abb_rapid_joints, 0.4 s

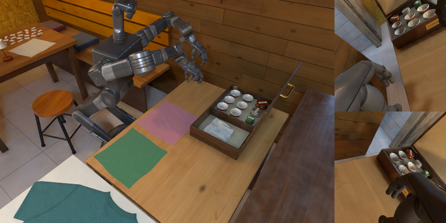R joints 128 12 -108 106 -104 63 -91, 476 70 136, -1 5 -100, 97 23 0, 44, tips 15 17 124, 23 76 126, 6 76 125, -10 40 66, -21 39 60. L joints 126 79 -105 129 76 -68 50, 442 288 134, 0 -6 -100, -100 9 -1, 43, tips 15 -18 125, 24 -76 126, 7 -76 125, -10 -40 66, -21 -39 60. Torso joints 188. Base. Camera 780 -1019 899, -30 68 -67, 92 38 -2
T_ROB_R: MoveAbsJ [128.0,11.7,-107.7,106.3,-103.6,63.2,-91.0], vmax, fine, tool0;
T_ROB_R: g_MoveTo 43.7;
T_ROB_R: Set_thumb [15.2,17.5,124.4];
T_ROB_R: Set_index [23.4,76.2,125.7];
T_ROB_R: Set_middle [6.4,76.2,125.3];
T_ROB_R: Set_ring [-10.0,39.9,65.7];
T_ROB_R: Set_little [-21.2,39.1,59.6];
T_ROB_L: MoveAbsJ [125.8,78.9,-104.7,129.2,75.9,-67.7,50.0], vmax, fine, tool0;
T_ROB_L: g_MoveTo 43.3;
T_ROB_L: Set_thumb [15.0,-17.8,124.6];
T_ROB_L: Set_index [23.7,-76.0,125.7];
T_ROB_L: Set_middle [6.6,-76.1,125.2];
T_ROB_L: Set_ring [-9.9,-40.1,65.9];
T_ROB_L: Set_little [-21.0,-38.9,60.0];
Set_torso [188.2];
Set_base [0.0,0.0,0.0];

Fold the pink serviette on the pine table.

T_ROB_R: MoveAbsJ [127.7,9.4,-106.9,106.2,-103.7,63.5,-89.6], vmax, fine, tool0;
T_ROB_R: g_MoveTo 43.6;
T_ROB_R: Set_thumb [15.3,17.2,124.4];
T_ROB_R: Set_index [23.3,76.3,125.6];
T_ROB_R: Set_middle [6.4,76.3,125.3];
T_ROB_R: Set_ring [-10.1,40.3,65.6];
T_ROB_R: Set_little [-20.8,39.1,59.6];
T_ROB_L: MoveAbsJ [127.0,78.1,-106.1,129.9,74.4,-68.7,54.1], vmax, fine, tool0;
T_ROB_L: g_MoveTo 43.6;
T_ROB_L: Set_thumb [15.1,-17.5,124.6];
T_ROB_L: Set_index [23.6,-76.4,125.6];
T_ROB_L: Set_middle [6.5,-76.4,125.2];
T_ROB_L: Set_ring [-9.9,-40.1,65.8];
T_ROB_L: Set_little [-20.7,-38.8,60.0];
Set_base [0.2,0.0,0.0];
